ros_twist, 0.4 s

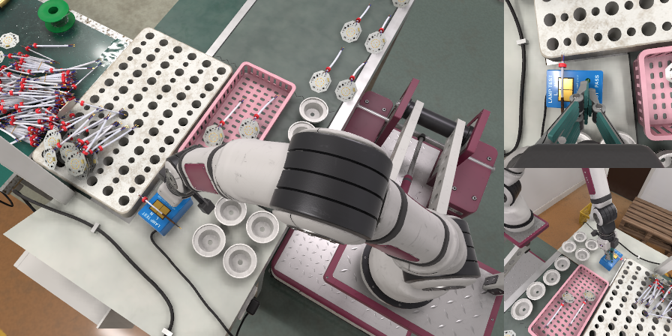R 436 -520 814, 5 -34 -94, -99 11 -9, 0. Camera 589 -211 1660, -33 -20 -92, -51 86 0

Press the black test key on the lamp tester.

twist: {linear: {x: -0.002, y: -0.002, z: 0.004}, angular: {x: 0.00, y: 0.00, z: 0.00}}
gripper: {position: 0.000}
